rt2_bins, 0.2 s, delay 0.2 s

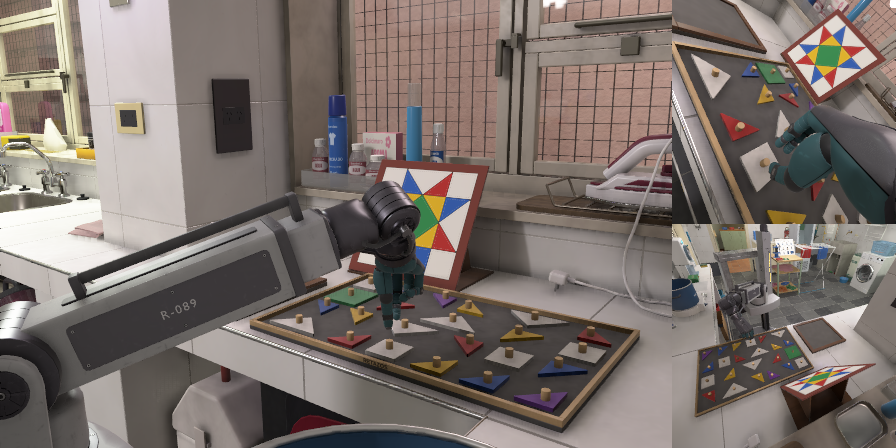R 503 -311 938, 0 -1 -100, 97 26 0, 22, tips 16 29 122, 23 66 123, 6 66 123, -9 32 78, -19 32 71. Base. Camera -388 -659 1307, 87 44 -21, 44 -90 -3

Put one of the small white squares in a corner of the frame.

0 127 127 111 128 128 128 194 128 128 128 128 128 128 128 128 128 128 128 128 128 128 128 128 128 128
